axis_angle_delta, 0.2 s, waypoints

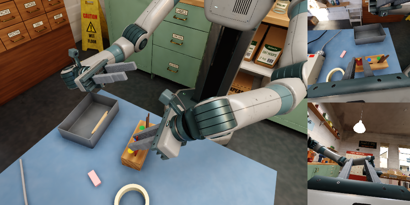R 717 -105 257, -16 89 42, 98 17 0, 46. L 821 4 113, 18 -66 -73, -96 -26 0, 24. Camera 1049 198 587, -59 -37 -72, -56 82 5

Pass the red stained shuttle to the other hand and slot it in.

right position: 0.1 0.0 0.0
left position: 0.0 0.0 -0.2; rotation: 0.35 0.91 0.22 0.1; gripper: 4.3
